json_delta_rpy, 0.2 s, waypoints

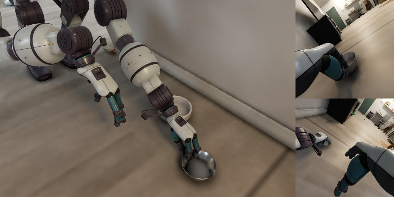R 789 -106 258, 0 0 -100, 100 0 0, 119, tips 21 -14 152, 30 130 154, 6 130 155. L 1009 98 44, 35 1 -94, -94 0 -35, 0, tips 22 -48 153, 30 -66 154, 6 -67 154. Camera 1333 -415 827, -56 51 -65, 66 75 2

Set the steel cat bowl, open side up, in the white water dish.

{"right": {"position": {"x": 0.0, "y": 0.1, "z": -0.1}, "thumb": {"thumb_x": -0.1, "thumb_y": 0.0, "thumb_z": 0.0}}, "left": {"position": {"x": 0.1, "y": 0.6, "z": 0.1}, "rotation": {"roll": 0.1, "pitch": 0.0, "yaw": 0.0}, "thumb": {"thumb_x": 1.9, "thumb_y": -21.8, "thumb_z": -8.0}, "index": {"index_x": -1.1, "index_y": 13.8, "index_z": -5.9}, "middle": {"middle_x": 0.3, "middle_y": 7.6, "middle_z": -3.5}}}
